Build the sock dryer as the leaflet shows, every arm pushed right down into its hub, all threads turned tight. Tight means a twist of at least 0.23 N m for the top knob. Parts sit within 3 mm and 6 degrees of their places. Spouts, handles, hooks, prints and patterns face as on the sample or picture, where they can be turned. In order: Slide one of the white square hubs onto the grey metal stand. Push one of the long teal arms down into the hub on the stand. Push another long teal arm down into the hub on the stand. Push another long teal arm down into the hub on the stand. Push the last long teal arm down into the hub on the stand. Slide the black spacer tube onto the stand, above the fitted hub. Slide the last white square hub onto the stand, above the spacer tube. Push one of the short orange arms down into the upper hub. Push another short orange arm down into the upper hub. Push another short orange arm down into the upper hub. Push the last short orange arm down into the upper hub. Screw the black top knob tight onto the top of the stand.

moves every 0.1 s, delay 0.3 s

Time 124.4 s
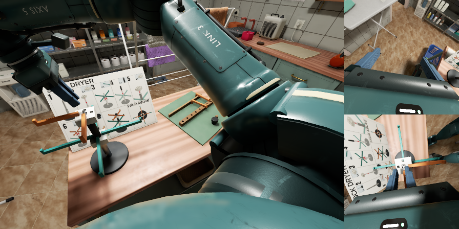C544 R432560330525596515552500415019e493503328 L356557217438564546560500580110e424516125 E457544

R543509533504483496500
R543510533504483496500
R543510533504483496500e546503510
R543511533505483497500
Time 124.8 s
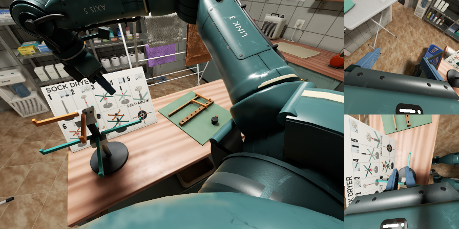C544 R452562344525593526572500431019e513502337 L356557217438564546560500580110e424516125 E457544

R542512533505483497500
R541514533505483497500
R540516533505483498500
R540516533505483498500e554532500
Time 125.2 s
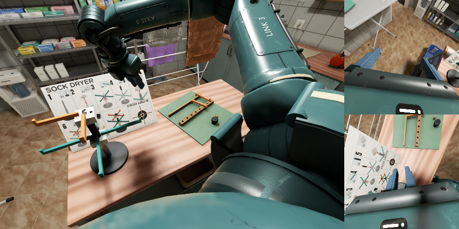C544 R471566359521590539588500452019e533504342 L356557217438564546560500580110e424516125 E457544

R540516533505483498500e556539496
R539518533506483499500e555539489
R538519533506482500500e551539483
R538519532506482500500
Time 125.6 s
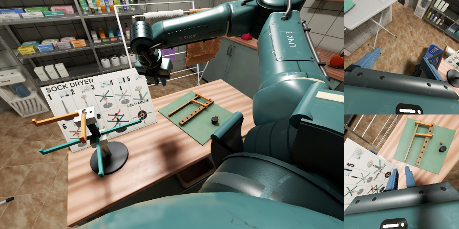C544 R489572374512586550597500477019e557514344 L356557217438564546560500580110e424516125 E457544

R538519532506483500500
R537521532506482500500
R535522532506482501500
R535524532506482501500
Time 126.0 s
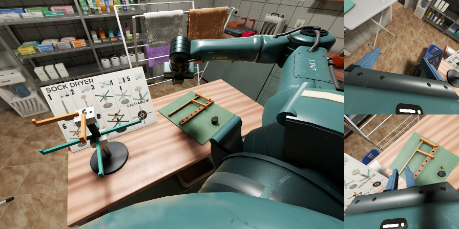C544 R505580388497581559600501504019e579531336 L356557217438564546559500580110e424516125 E457544

R534525532505482502500
R531524531505482502500
R527522528505484502500
R522520523504486502500
